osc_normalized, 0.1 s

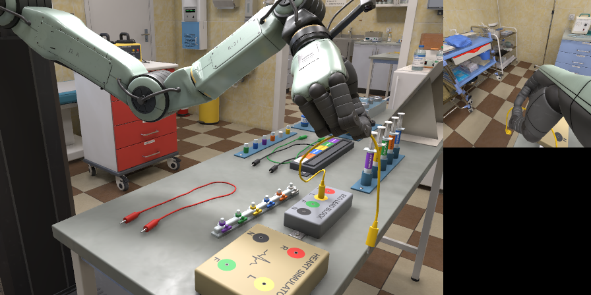R 861 171 220, 56 15 -82, 26 -97 0, 0, tips 23 45 129, 25 61 131, 8 54 76, -13 52 67. Base. Camera 1053 -318 375, -66 68 -33, 72 70 1

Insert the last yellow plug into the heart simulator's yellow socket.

[-0.005, -0.009, 0.003, 0.000, 0.000, 0.000, 1.00, 0.000, 0.000, 0.000, 0.000, 0.000, 0.000, 0.000, 0.000, 0.000, 0.000, 0.000, 0.000, 0.000, 0.000, 0.000]
